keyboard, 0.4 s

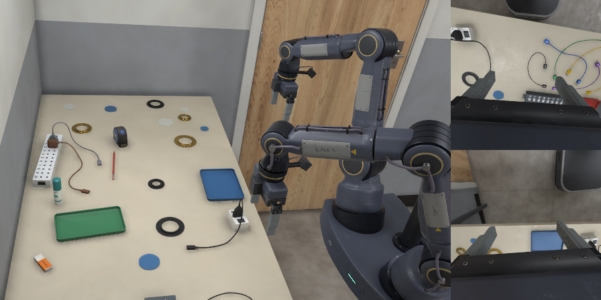R 297 805 1526, 0 100 0, 28 0 -96, 110. L 194 791 933, 0 100 0, 28 0 -96, 110. Base. Camera 1058, 7 55 83, 99 -13 0

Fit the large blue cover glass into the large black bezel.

R> d1 r1 s1 L> d1 r1 s1 B 3 -8 0.0
